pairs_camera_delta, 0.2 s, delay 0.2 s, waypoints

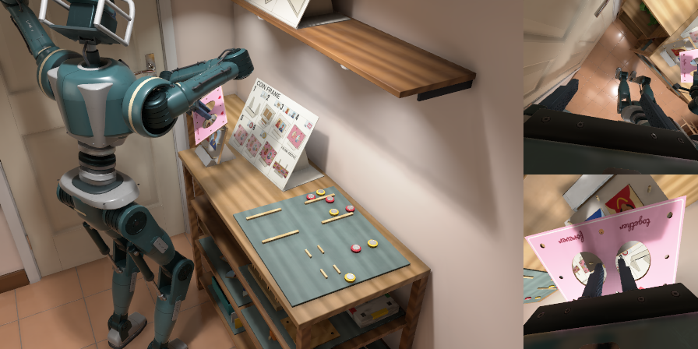R -206 -231 1904, 61 46 65, -16 -73 67, 27. L -602 -592 1907, 1 83 55, 81 32 -49, 110. Base. Camera 1879, -1 -83 -55

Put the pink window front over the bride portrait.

R: position x=-26 y=+10 z=+23 rotation rx=-0.6 ry=+1.0 rz=-9.6 grip=-27 | L: position x=+0 y=+0 z=+0 rotation rx=+0.0 ry=+0.0 rz=-0.1 | base forward=+0 left=+0 turn_left=+0.0
